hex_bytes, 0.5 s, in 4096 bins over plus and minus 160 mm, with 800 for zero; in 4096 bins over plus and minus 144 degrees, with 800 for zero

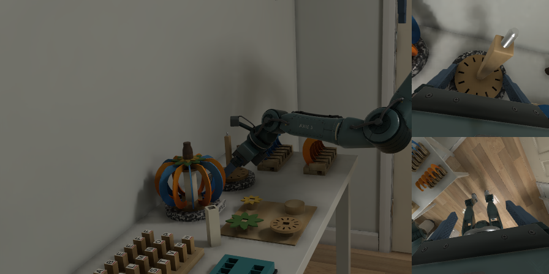R 606 112 1522, 0 100 0, 76 0 65, 110. L 31 482 1333, -61 72 31, 46 0 89, 103. Base. Camera 518, -2 27 96, 100 8 0

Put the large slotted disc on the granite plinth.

8008008008008008000008018008008017FD801000800800800
